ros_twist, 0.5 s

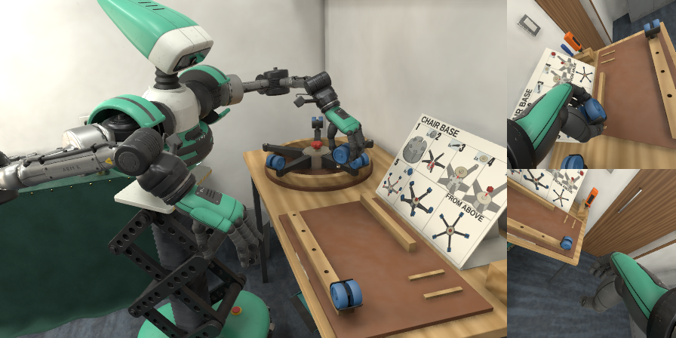R 386 -427 264, -1 0 -100, 97 26 -1, 49, tips 15 15 124, 21 79 125, 4 79 125, -13 80 122, -28 81 109. L 509 136 210, -1 2 -100, -87 49 2, 44, tips 17 -19 124, 20 -78 125, 4 -77 125, -13 -77 122, -27 -84 111. Base. Camera 623 -867 637, -34 85 -41, 94 33 -9

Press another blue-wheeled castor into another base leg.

right_twist: {linear: {x: 0.000, y: 0.000, z: 0.000}, angular: {x: 0.00, y: 0.00, z: 0.00}}
right_gripper: {position: 0.050}
right_thumb: {thumb_x: 0.000, thumb_y: 0.000, thumb_z: 0.000}
right_index: {index_x: 0.000, index_y: 0.000, index_z: 0.000}
right_middle: {middle_x: 0.000, middle_y: 0.000, middle_z: 0.000}
right_ring: {ring_x: 0.000, ring_y: 0.000, ring_z: 0.000}
right_little: {little_x: 0.000, little_y: 0.000, little_z: 0.000}
left_twist: {linear: {x: 0.038, y: 0.239, z: 0.001}, angular: {x: -0.02, y: -0.03, z: 0.50}}
left_gripper: {position: 0.029}
left_thumb: {thumb_x: -0.003, thumb_y: 0.000, thumb_z: 0.000}
left_index: {index_x: 0.002, index_y: 0.001, index_z: 0.000}
left_middle: {middle_x: -0.001, middle_y: -0.002, middle_z: 0.000}
left_ring: {ring_x: 0.000, ring_y: 0.000, ring_z: 0.000}
left_little: {little_x: 0.000, little_y: 0.000, little_z: 0.000}
cmd_vel: {linear: {x: 0.000, y: 0.000}, angular: {z: 0.000}}
